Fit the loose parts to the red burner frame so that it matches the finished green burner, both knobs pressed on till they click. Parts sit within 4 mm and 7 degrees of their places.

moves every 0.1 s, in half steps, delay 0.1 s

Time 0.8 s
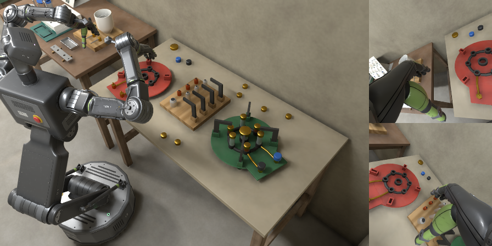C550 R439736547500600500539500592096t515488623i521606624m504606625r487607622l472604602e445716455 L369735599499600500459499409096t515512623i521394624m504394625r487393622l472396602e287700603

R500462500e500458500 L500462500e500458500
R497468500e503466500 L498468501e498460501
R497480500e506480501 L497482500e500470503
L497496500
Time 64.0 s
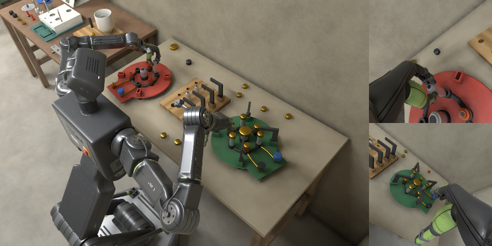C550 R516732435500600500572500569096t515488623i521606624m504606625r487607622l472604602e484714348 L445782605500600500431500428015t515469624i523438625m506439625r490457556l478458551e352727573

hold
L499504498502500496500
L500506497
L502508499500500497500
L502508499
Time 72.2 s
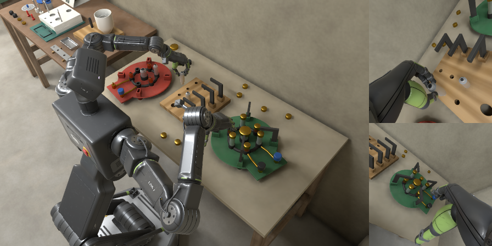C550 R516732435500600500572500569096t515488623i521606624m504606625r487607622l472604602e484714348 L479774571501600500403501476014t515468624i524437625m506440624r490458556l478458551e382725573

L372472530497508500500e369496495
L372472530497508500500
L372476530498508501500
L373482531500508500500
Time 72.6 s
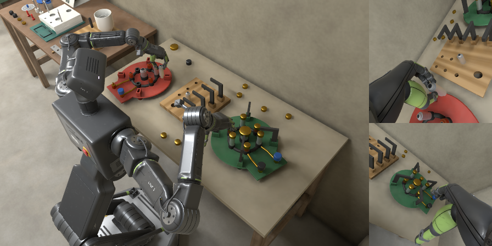C550 R516732435500600500572500569096t515488623i521606624m504606625r487607622l472604602e484714348 L452767578502600500402502482014t515468624i524437625m506440624r490458556l478458551e354724573

L382502530500508500500
L391530526498508501500
L409556523498506501500
L428570519500504500500
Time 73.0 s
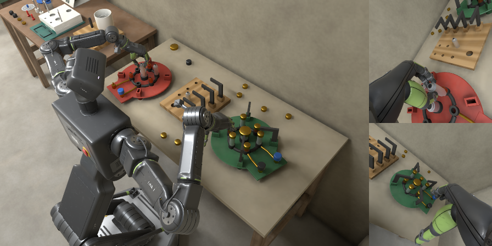C550 R515732435500600500572500569096t515488623i521606624m504606625r487607622l472604602e484714348 L428769584502600499401502488014t515468624i524437625m506440624r490458556l478458551e332727565

L455566512
L479552505498502501500
L494532502i498514495m500509497r500499500
hold
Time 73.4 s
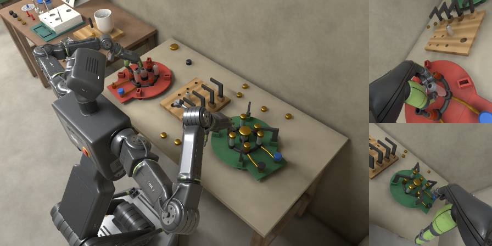C550 R515732435500600500572500569096t515488623i521606624m504606625r487607622l472604602e484714348 L419782587502600499401502490014t515468624i524437625m506440624r490458556l478458551e324729561

hold
hold
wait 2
L502500499
L503500498
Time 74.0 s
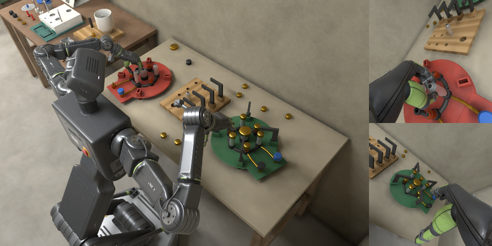C550 R515732435500600500572500569096t515488623i521606624m504606625r487607622l472604602e484714348 L420782587502600499401502490014t515468624i524437625m506440625r490457556l478458551e324729561

hold
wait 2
L498502501
L500506503502500499500
L498508504
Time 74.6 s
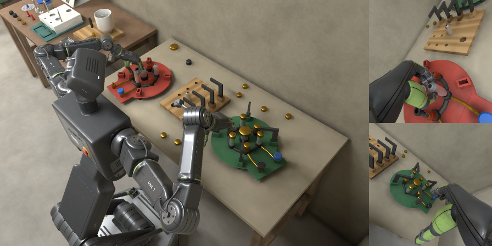C550 R515732435500600500572500569096t515488623i521606624m504606625r487607622l472604602e484714348 L420782587502600499401502490014t515468624i524437625m506440625r490457556l478458551e324729561

L500508503
L500508503
L500510500
L499512498
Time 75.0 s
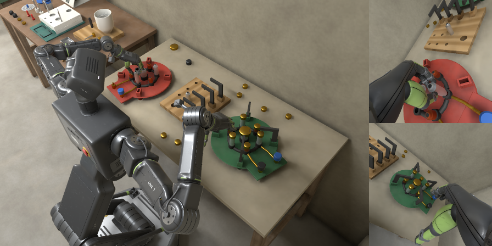C550 R515732435500600500572500569096t515488623i521606624m504606625r487607622l472604602e484714348 L420784587503600499401503490014t515468624i524437625m506440625r490457556l478458551e324729561

L499514498
L500514500
L500512500
L500512500
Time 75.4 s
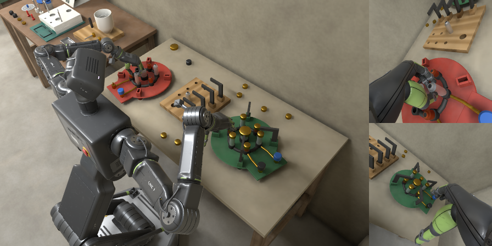C550 R515732435500600500572500569096t515488623i521606624m504606625r487607622l472604602e484714348 L420786587503600499401503490014t515468624i524437625m506440625r490457556l478458551e324730561

L500512500
L500512500
L500512500
L500512500
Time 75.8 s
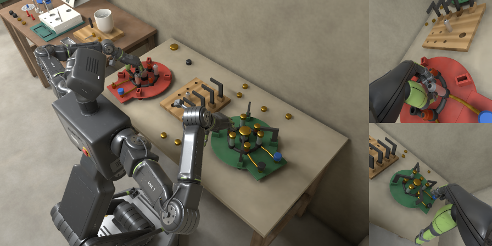C550 R515732435500600500572500569096t515488623i521606624m504606625r487607622l472604602e484714348 L420789587503600499401503490014t515468624i524437625m506440625r490457556l478458551e325730561

hold
L500508500
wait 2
L500506500t501489497i499507498m500504499
L500504500t500499500i500501500m500501500
Lt500502500i500498500m500498500
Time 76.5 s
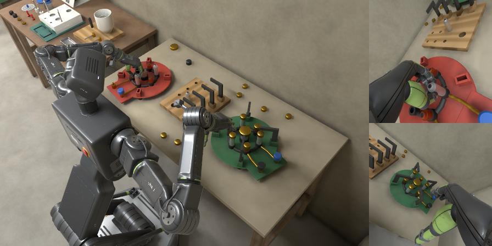C550 R515732435500600500572500569096t515488623i521606624m504606625r487607622l472604602e484714348 L420789587503600499401503490015t515469624i524437625m506440625r490457556l478458551e325730561

L500504500t500504500i500496500m500496500
Lt500506500i500494500m500491500r500501502l500501501
Li499495500m500491500r500500504l501502505
Lt500502500i499498500m500495500r500501504l500501503
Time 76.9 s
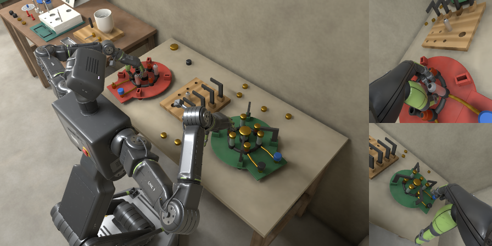C550 R515732435500600500572500569096t515488623i521606624m504606625r487607622l472604602e484714348 L420790587503600499401503490026t515474624i524432625m506434625r490458557l478459552e325730561

Lr500503504l501502503
L500496500r500503504l501502503
L500476500
L502454499r500500504l500500503
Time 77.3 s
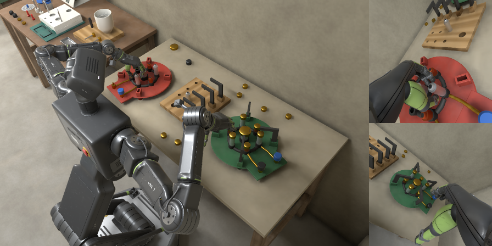C550 R515732435500600500572500569096t515488623i521606624m504606625r487607622l472604602e484714348 L420789587503600499401503490029t515475624i523431625m506431625r490460563l479462557e325730561

L507442495r500500502
L516442491500498500500
L548450478500496500500r500499501
Re501500502 L581462465498494501500e557486536
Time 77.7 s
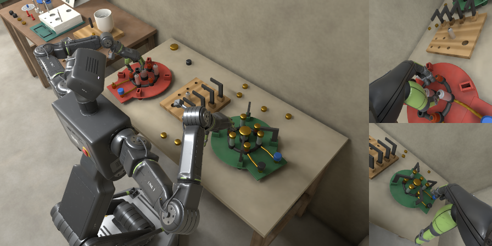C550 R515732435500600500572500569096t515488623i521606624m504606625r487607622l472604602e484714348 L422776586503600500401503488029t515475624i523431625m506431625r490460565l478461559e325729561

L602480454498494501500e579480542
L610494451501492502500e592486543
L612508447501492502500e604494539
L612512447500492500500e606494533
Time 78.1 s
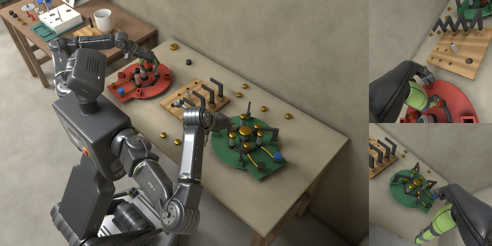C550 R516732435500600500572500569096t515488623i521606624m504606625r487607622l472604602e484714348 L444772576501600499401501483029t515475624i523431625m506431625r490460566l478461559e341726569

L611514449500492500500
L611516449500492500500
L611522449500492500500
L607526451500492500500e615504497
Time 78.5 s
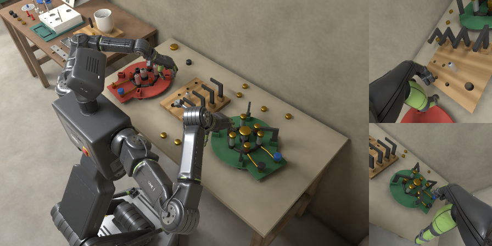C550 R516732435500600500572500569096t515488623i521606624m504606625r487607622l472604602e484713348 L468776564500600499403500478029t515475624i523431625m506431625r490460566l478461559e365725575

L592534457502492499500e602504489
L573540465502494499500e581514487
L548540478500496500500
L526534489
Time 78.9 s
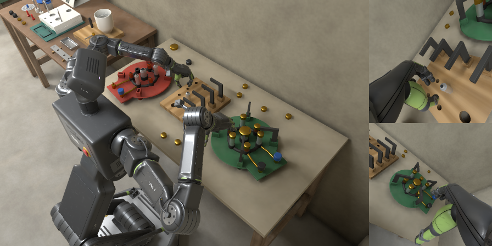C550 R516732435500600500572500569096t515488623i521606624m504606625r487607622l472604602e484714348 L487783555500600500404500473029t515475624i523431625m506431625r490460566l478461559e388727572

L508522497
L500510500
hold
hold
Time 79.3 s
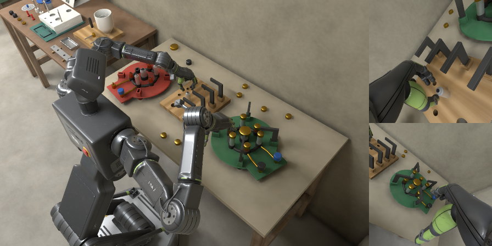C550 R516732435500600500572500569096t515488623i521606624m504606625r487607622l472604602e484714348 L489786554500600500404500472029t515475624i523431625m506431625r490460566l478461559e392730571

hold
hold
L496502501
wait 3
L497516500
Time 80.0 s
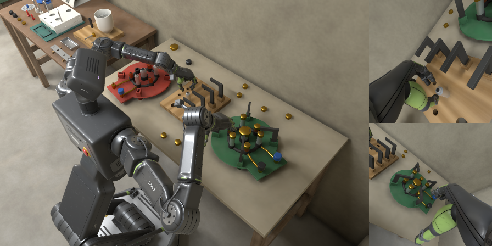C550 R516732435500600500572500569096t515488623i521606624m504606625r487607622l472604602e484714348 L489786554500600500404500472029t515475624i523431625m506431625r490460566l478461559e392730571

L496532501
L497540502
L498540501t500496500i500505500m500505500
L499532498
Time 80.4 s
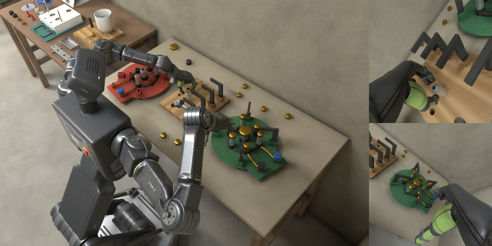C550 R516732435500600500572500569096t515488623i521606624m504606625r487607622l472604602e484714348 L488792555500600500404500472029t515475624i523431625m506431625r490460566l478461559e392733571

L499522498i500505500m500505500
Lt500497501i501500500m500505500
L498506501i500499500m500505500
Lt500496500m500505500
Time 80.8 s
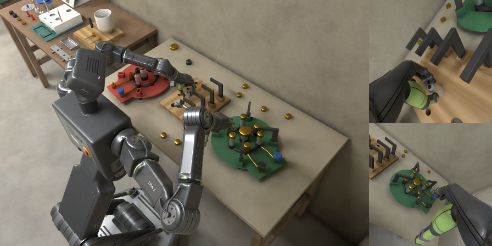C550 R516732435500600500572500569096t515488623i521606624m504606625r487607622l472604602e484714348 L488796554500600500404500472020t515471625i524435626m506437626r490460566l478461559e392736571

Lt500498500i500501500m500501500
Lt501491497i499505499m500503498r500500499
Lt501484495i499508498m500507496r500500497l501499498
L499498498t501482494i499509497m500509496
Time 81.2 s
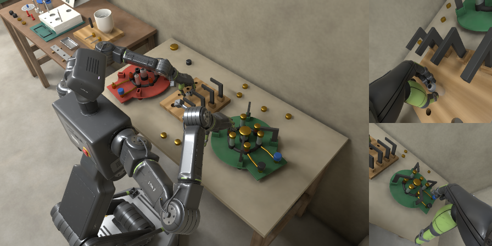C550 R516732435500600500572500569096t515488623i521606624m504606625r487607622l472604602e484714348 L488796554500600500404500472016t515469624i524435626m506439625r490460566l478461559e392736571

L499484498i499510497r500500497l501499497
L500466500r500500497
L498452501t502482494i498510497m499509496r500500497l500500498e495466503
L492442506500498500500r500500497l500500498
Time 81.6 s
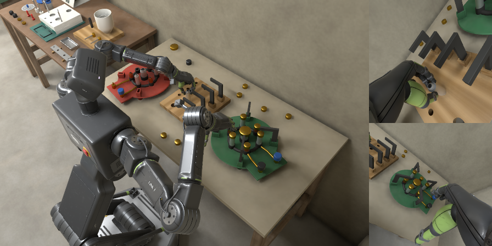C550 R516732435500600500572500569096t515488623i521606624m504606625r487607622l472604602e484714348 L489792554500600500404500472015t515468624i524436625m506440625r490460562l479460556e392734571

L469434525500492500500t502479493i498511497m500510496r500500497l500500498
L442432546500484500500t502477491i498512496m500510495l500499498
L419438565500478500500t502476491i498513496r500499497l500499498
L407448576499476498500m499511495l500499498
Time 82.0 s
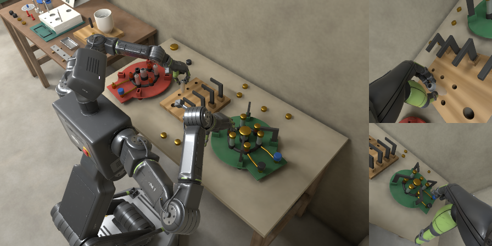C550 R516732435500600500572500569096t515488623i521606624m504606625r487607622l472604602e484714348 L480778561500600500406500465014t515467624i524436625m506440625r490460559l479459553e385727573

L401460582499474498500e402482503
L400466583500474500500e404482497
L399468582500474500500r500499499l500499499e403488491
L400468583500472500500
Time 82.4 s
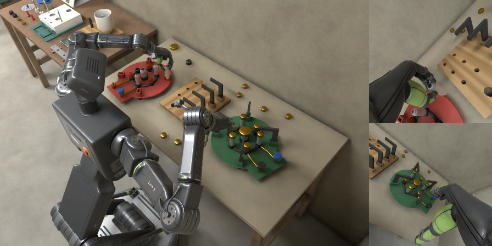C550 R516732435500600500572500569096t515488623i521606624m504606625r487607622l472604602e484714348 L460769579501600500415501447014t515467624i524436625m505441625r490459557l478459551e364723574

L398468584500472500500
L398472584500474500500
L401480582500474500500
L403494581502474499500
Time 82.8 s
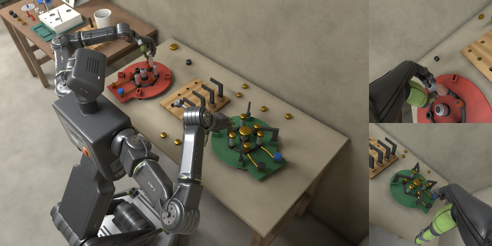C550 R516732435500600500572500569096t515488623i521606624m504606625r487607622l472604602e484714348 L438763598502600500427502431014t515467624i524436625m505441625r490458556l478458551e345723571

L412522572502476499500
L425550563501478502500
L440572550501484502500e472512485
L453582538500488500500e477510489
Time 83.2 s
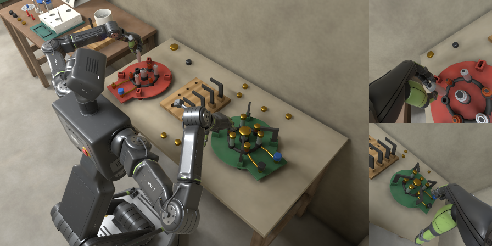C550 R515732435500600500572500569096t515488623i521606624m504606625r487607622l472604602e484714348 L421769613502600501440502420014t515467624i524436625m505441625r490458556l478458551e334726566

L472570522500492500500
L487552509
L498528501
hold
